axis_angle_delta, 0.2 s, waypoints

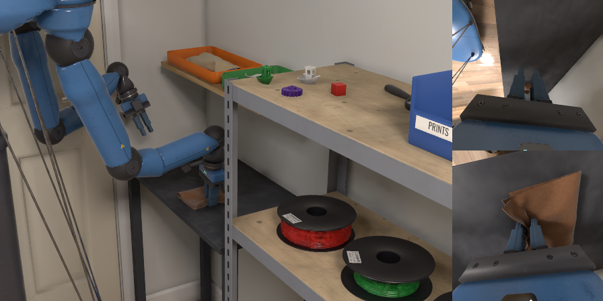R 521 -104 15, 1 14 -99, 3 99 14, 16. L 463 252 150, 29 -34 -89, 95 1 31, 17. Base. Camera -366 -1725 899, 47 81 -36, 86 -50 0

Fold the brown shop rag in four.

right position: 0.0 0.3 -0.2; rotation: 1.00 0.08 0.00 1.7; gripper: 1.2
left position: 0.1 0.0 0.0; rotation: 0.82 -0.57 0.09 0.7
base: 0.0 0.0 0.0
